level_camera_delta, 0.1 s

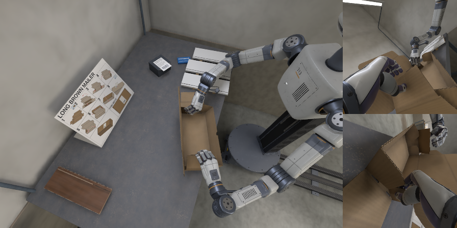R 106 937 567, -59 81 -2, 3 0 -100, 0, tips 16 38 124, 21 51 126, 5 50 124, -12 47 121, -28 49 109. L 152 833 245, -28 69 67, 6 71 -70, 34, tips 15 -22 124, 21 -71 125, 4 -71 125, -12 -72 122, -28 -74 109. Base. Camera 982, 0 86 50, 100 0 0

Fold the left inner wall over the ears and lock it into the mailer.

R506511500500500503500t503529486i498479490m500495497r501497499l500500500 L499500500500500500499t500500501i500500499m501500500r500500500l500500500 B500500500
